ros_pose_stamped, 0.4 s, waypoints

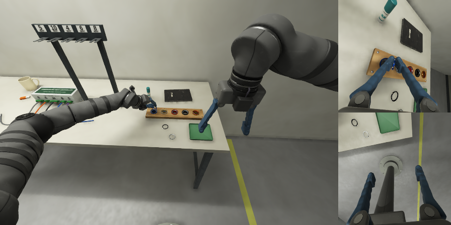R 388 -149 1100, 0 0 -100, 0 -100 0, 124. L 753 152 873, 63 -37 -68, 7 -85 53, 3. Camera 102 6 1431, 72 5 -69, 7 -100 0
right_pose: {position: {x: 0.3878, y: -0.1493, z: 1.0999}, orientation: {x: -1.000, y: 0.001, z: 0.000, w: 0.001}}
right_gripper: {position: 0.1240}
left_pose: {position: {x: 0.7531, y: 0.1517, z: 0.8726}, orientation: {x: 0.908, y: 0.126, z: 0.314, w: 0.248}}
left_gripper: {position: 0.0030}

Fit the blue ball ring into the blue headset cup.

right_pose: {position: {x: 0.3879, y: -0.1494, z: 1.0999}, orientation: {x: -1.000, y: 0.001, z: 0.000, w: 0.001}}
left_pose: {position: {x: 0.7533, y: 0.1537, z: 0.8565}, orientation: {x: 0.908, y: 0.125, z: 0.314, w: 0.248}}
left_gripper: {position: 0.0000}
